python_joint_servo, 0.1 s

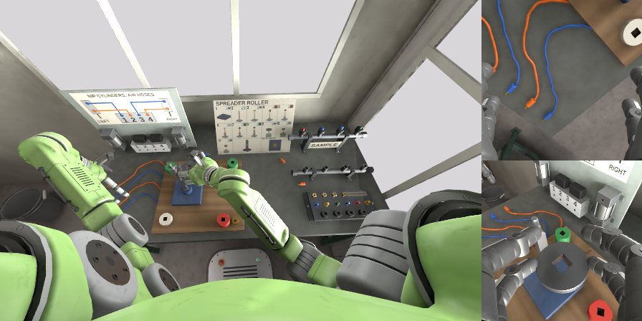R joints -44 -21 33 111 25 -73 106, 433 168 302, 58 66 -47, 75 -66 0, 37, tips 19 -27 147, 18 27 147, -18 34 148, -18 -34 148. L joints 42 -12 75 51 122 150 119, 407 471 222, 4 -5 -100, -75 -66 0, 126, tips 18 74 147, 18 -74 147, -18 -74 147, -18 74 147. Torso joints 808. Base. Camera 101 -3 840, 53 -4 -85, -7 -100 0
right.servo_j([-0.769, -0.362, 0.583, 1.945, 0.439, -1.281, 1.848])
right.gripper.move(0.037)
right.move_thumb(0.019, -0.027, 0.147)
right.move_index(0.018, 0.027, 0.147)
right.move_middle(-0.018, 0.034, 0.148)
right.move_ring(-0.018, -0.034, 0.148)
left.servo_j([0.735, -0.214, 1.305, 0.894, 2.129, 2.620, 2.072])
left.gripper.move(0.126)
left.move_thumb(0.018, 0.074, 0.147)
left.move_index(0.018, -0.074, 0.147)
left.move_middle(-0.018, -0.074, 0.147)
left.move_ring(-0.018, 0.074, 0.147)
torso.move(0.808)
base.move(0.000, 0.000, 0.000)

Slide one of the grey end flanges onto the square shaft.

right.servo_j([-0.822, -0.272, 0.636, 1.874, 0.419, -1.367, 1.929])
right.gripper.move(0.038)
right.move_index(0.018, 0.027, 0.146)
right.move_middle(-0.018, 0.003, 0.138)
right.move_ring(-0.018, -0.004, 0.138)
left.servo_j([0.735, -0.215, 1.306, 0.893, 2.129, 2.621, 2.071])
